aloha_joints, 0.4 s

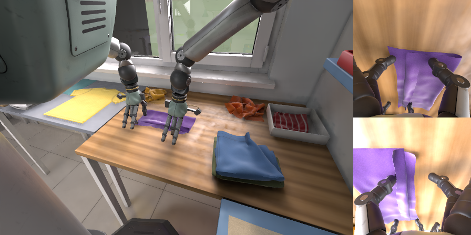R joints 75 40 -122 105 -47 -18 -15, 401 -190 24, 0 10 -99, -96 28 3, 60, tips 0 -39 145, 23 103 129, 0 38 147, -23 102 129. L joints 76 5 -120 70 -53 2 -39, 494 1 20, -7 -9 -99, 95 -30 -4, 60, tips 0 40 145, 23 -102 129, 0 -38 147, -23 -103 129. Torso joints 835. Base. Camera -160 -244 482, 81 8 -58, 6 -100 -5
[1.324, 0.079, -2.100, 1.226, -0.920, 0.036, -0.678, 0.48, 0.000, 0.040, 0.145, 0.023, -0.102, 0.129, 0.000, -0.038, 0.147, -0.023, -0.103, 0.129, 1.313, 0.706, -2.124, 1.831, -0.812, -0.309, -0.259, 0.47, 0.000, -0.039, 0.145, 0.023, 0.103, 0.129, 0.000, 0.038, 0.147, -0.023, 0.102, 0.129, 0.835, 0.000, 0.000, 0.000]

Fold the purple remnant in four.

[1.324, 0.078, -2.100, 1.223, -0.922, 0.039, -0.678, 0.48, 0.000, 0.040, 0.145, 0.023, -0.102, 0.129, 0.000, -0.038, 0.147, -0.023, -0.103, 0.129, 1.310, 0.706, -2.143, 1.884, -0.803, -0.352, -0.223, 0.48, 0.000, -0.040, 0.145, 0.023, 0.103, 0.129, 0.000, 0.038, 0.147, -0.023, 0.102, 0.130, 0.835, 0.000, 0.000, 0.000]
